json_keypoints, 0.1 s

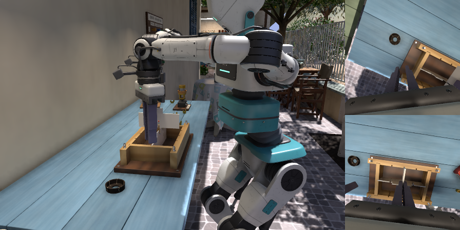R 459 81 147, 1 0 -100, -39 -92 -1, 3. L 494 273 131, 0 0 -100, 20 -98 0, 21. Base. Camera 579 1007 403, -20 -94 -26, -98 21 -1
{"right": {"points": [458.0, 80.7, 266.8, 463.5, 91.7, 146.8, 454.5, 70.3, 146.7]}, "left": {"points": [493.9, 272.4, 251.0, 497.9, 252.4, 131.0, 489.5, 292.7, 131.0]}, "base": [0.0, 0.0, 0.000]}

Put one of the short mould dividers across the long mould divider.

{"right": {"points": [459.3, 81.6, 253.8, 463.0, 90.3, 133.7, 455.2, 71.9, 133.8]}, "left": {"points": [494.0, 272.4, 251.0, 498.0, 252.4, 130.9, 489.6, 292.7, 131.0]}, "base": [0.0, 0.1, 0.000]}
